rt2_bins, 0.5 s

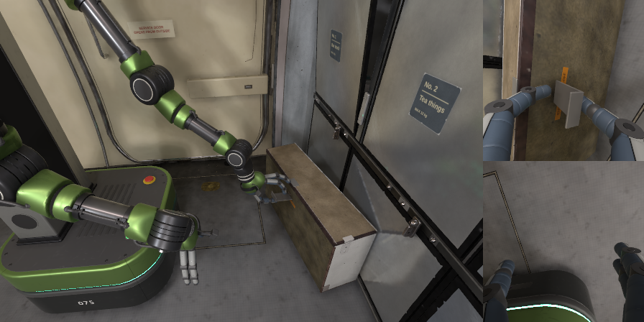R 360 -201 230, 5 4 -100, -11 -99 -5, 126, tips 0 -75 146, 12 74 147, -12 74 147. L 644 20 234, 79 2 -61, -60 -17 -78, 51, tips 0 25 146, 12 -24 147, -12 -62 146. Camera 490 -631 872, 3 81 -59, 100 -7 -4

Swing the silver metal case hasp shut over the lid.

0 128 128 128 128 128 128 0 128 128 128 128 128 128 128 128 128 128 128 128 128 128 128 189 128 123 127 128 132 127 128 83 140
